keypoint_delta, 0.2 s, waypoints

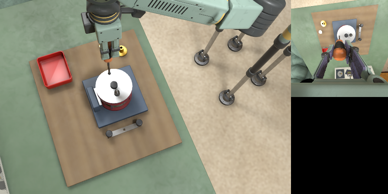R -48 677 361, 0 100 1, 27 1 -96, 31. Base. Camera 1752, 6 95 32, 100 -7 0

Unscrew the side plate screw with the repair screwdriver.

R498503502500500464501500534 B500500500
